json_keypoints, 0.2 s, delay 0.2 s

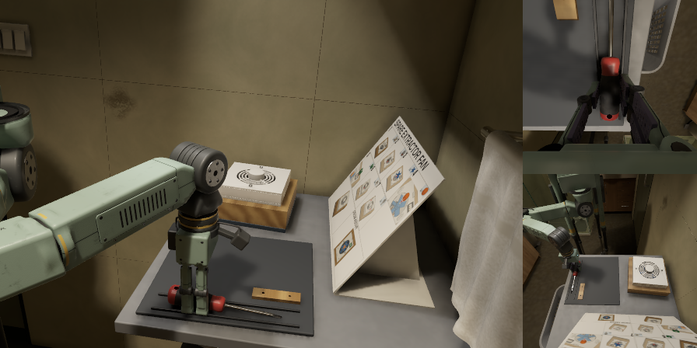R 559 -154 32, 1 0 -100, -34 -94 0, 31. Base. Camera 496 -749 522, 24 89 -39, 97 -23 7
{"arm": {"points": [558.0, -153.5, 151.9, 567.4, -129.9, 31.9, 549.9, -177.7, 31.9]}, "base": [0.0, 0.0, 0.000]}

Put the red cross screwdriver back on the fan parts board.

{"arm": {"points": [557.9, -153.7, 151.8, 569.6, -123.0, 31.7, 546.9, -185.0, 31.8]}}
